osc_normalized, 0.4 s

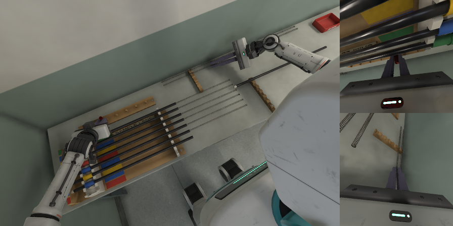R 608 -277 27, 48 66 -58, 81 -9 58, 6. L 624 332 34, 62 -18 -77, 28 96 0, 16. Base. Camera 201 147 775, 37 -13 -92, -50 -86 -8

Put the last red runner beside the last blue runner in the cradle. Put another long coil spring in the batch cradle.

[-0.049, -0.194, 0.296, -0.001, 0.027, 0.005, 1.00, -0.080, 0.035, 0.291, 0.095, 0.069, -0.092, 0.81, 0.000, 0.000, 0.000]
